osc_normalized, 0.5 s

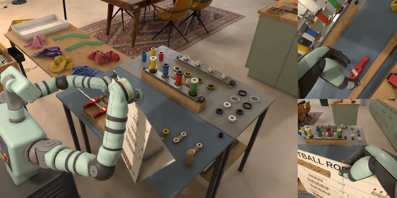R 424 -379 448, 7 66 -75, 92 -33 -21, 0, tips 13 31 104, 19 42 105, 4 43 104. L 628 -48 94, 0 1 -100, -98 21 1, 43, tips 13 -12 104, 18 -67 105, 3 -67 105. Base. Camera -59 -998 1089, 53 56 -64, 72 -69 0

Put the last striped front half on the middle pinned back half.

[0.000, 0.000, 0.000, 0.000, 0.000, 0.000, 1.00, 0.000, 0.000, 0.000, 0.000, 0.000, 0.000, 0.000, 0.000, 0.000, 0.296, 0.006, -0.288, -0.004, 0.002, 0.295, -0.06, 0.000, 0.000, 0.000, 0.000, 0.000, 0.000, 0.000, 0.000, 0.000, 0.000, 0.000, 0.000]
